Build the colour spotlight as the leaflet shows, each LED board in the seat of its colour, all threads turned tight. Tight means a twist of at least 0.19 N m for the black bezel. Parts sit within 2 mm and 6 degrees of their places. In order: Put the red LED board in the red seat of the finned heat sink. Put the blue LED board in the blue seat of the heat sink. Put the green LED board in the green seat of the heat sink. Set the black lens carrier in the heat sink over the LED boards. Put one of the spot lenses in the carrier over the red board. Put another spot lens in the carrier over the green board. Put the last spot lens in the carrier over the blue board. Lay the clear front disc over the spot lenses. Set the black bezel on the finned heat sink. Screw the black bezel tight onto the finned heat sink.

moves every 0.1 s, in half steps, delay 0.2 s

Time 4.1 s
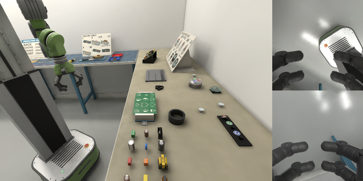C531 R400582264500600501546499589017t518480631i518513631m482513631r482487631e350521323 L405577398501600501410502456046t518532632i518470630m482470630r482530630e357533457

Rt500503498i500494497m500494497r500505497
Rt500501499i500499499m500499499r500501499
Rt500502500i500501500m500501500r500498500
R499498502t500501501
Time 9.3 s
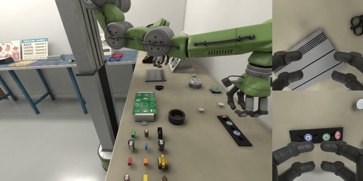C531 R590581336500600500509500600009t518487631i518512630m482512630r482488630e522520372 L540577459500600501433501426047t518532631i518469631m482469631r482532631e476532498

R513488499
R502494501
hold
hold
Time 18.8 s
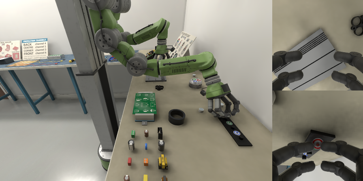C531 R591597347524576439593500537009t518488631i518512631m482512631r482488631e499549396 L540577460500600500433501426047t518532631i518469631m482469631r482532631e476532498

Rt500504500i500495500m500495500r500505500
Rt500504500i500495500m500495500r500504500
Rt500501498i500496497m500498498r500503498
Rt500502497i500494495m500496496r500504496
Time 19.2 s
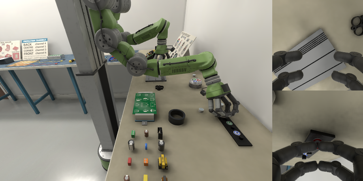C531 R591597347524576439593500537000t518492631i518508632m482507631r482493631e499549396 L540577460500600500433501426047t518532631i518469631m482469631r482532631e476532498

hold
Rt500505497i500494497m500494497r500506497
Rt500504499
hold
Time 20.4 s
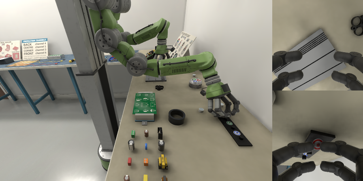C531 R591597347524576439593500537009t518487630i518512630m482512630r482488630e499549396 L540577459500600500433501426047t518532631i518469631m482469631r482532631e476532498

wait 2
R500490500508500503500t500502499i500498499m500498499r500502499
R500480500515500506500t500504499i500495498m500495498r500505498
R499472502517500507500t500501500i500499500m500499500r500501500
R494472508515498506500m500500501
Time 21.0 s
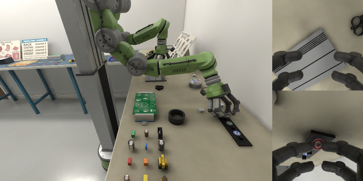C531 R591597347523577441593500537011t518487630i518514630m482514630r482486630e500549395 L540577460500600500433501426047t518532631i518469631m482469631r482532631e476532498

R489474519502500501500
R486482527485500494500t500499501r500499501
R485490529480500491500
R490492522481500492500
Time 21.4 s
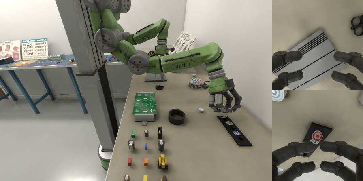C531 R590592348521583449593500537008t518488630i518512630m482512630r482488630e501546394 L540577459500600501433501426047t518532631i518469631m482469631r482532631e476532498

R494496513
R497500505496500499500
hold
hold
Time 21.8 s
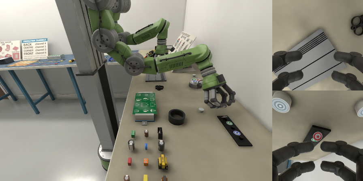C531 R588589353525575438593500537009t518487631i518512630m482512630r482487631e496549398 L540577460500600500433501426047t518532631i518469631m482469631r482532631e476532498

R502504494501506503500
R505510489501512506500
R509516484503516509500
R511518481502516511500
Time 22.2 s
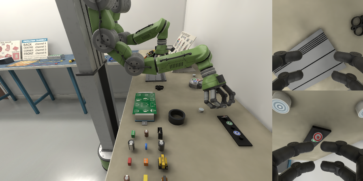C531 R589590353523574437593501536009t518487631i518512630m482512630r482487631e497549398 L540577459500600501433501426047t518532631i518469631m482469631r482532631e476532498

R510518482500514510500
R506516485501512506500
R502514487502506504500
R499512487502502501500
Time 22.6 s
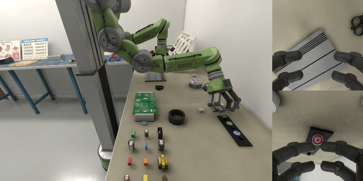C531 R590594349512576436596507526009t518487631i518512630m482512630r482487631e507545396 L540577460500600500433501426047t518532631i518469631m482469631r482532631e476532498

R498506492
R497502498
hold
hold
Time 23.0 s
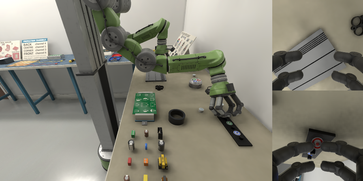C531 R591597346508577437597509522009t518487631i518512630m482512630r482487631e510544395 L540577459500600500433501426047t518532631i518469631m482469631r482532631e476532498

R499498502
R498500503499500502500
hold
R499498502
hold
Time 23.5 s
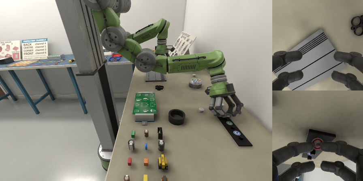C531 R591597347507577436597509522009t518487631i518512630m482512630r482487631e510544395 L540577460500600500433501426047t518532631i518469631m482469631r482532631e476532498

hold
Rt500503500i500498500m500497500r500503500
Rt500505500i500495500m500495500r500505500
Rt500505500r500505500
Rt500504500i500495500m500495500r500505500
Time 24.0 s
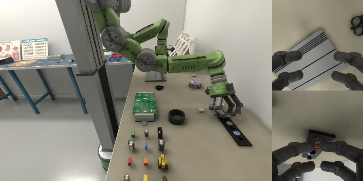C531 R591597347507577436597509522007t518489631i518512630m482511631r482488631e510544395 L540577460500600500433501426047t518532631i518469631m482469631r482532631e476532498

Rt500501500i500498500m500496500r500505500
Rt500501498i500497498m500498498r500502498
Rt500503497i500495497m500496497r500504497
hold
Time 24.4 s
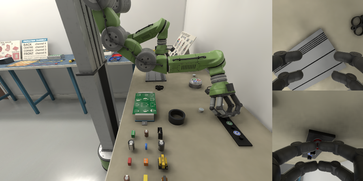C531 R591597347507577436597509522001t518492632i518509631m482507631r482493631e510544395 L540577460500600500433501426047t518532631i518469631m482469631r482532631e476532498

Rt500505497i500494497m500495497r500505497
Rm500495498
R498490499507500500500
R497480501516500501500t500504498
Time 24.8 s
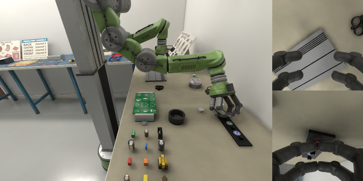C531 R591597347507577436597509522001t518491631i518508631m482506630r482494630e510544395 L540577460500600500433501426047t518532631i518469631m482469631r482532631e476532498

R498470506527498504500
R500466517532496507500
R504468551528488509500
R506472587524478511500
